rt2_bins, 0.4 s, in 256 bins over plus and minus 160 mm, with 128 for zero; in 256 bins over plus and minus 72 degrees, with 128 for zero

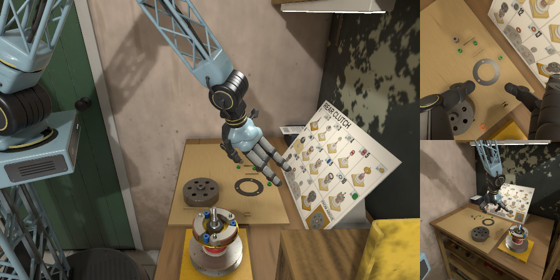R 681 -234 128, 31 14 -94, 44 -90 1, 61, tips 0 -43 169, 30 122 160, 0 41 171, -30 124 157. Camera 329 -831 570, 31 83 -46, 93 -37 -4

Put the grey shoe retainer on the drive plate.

0 144 142 89 128 127 145 124 128 123 131 128 129 127 128 133 132 128 128 127
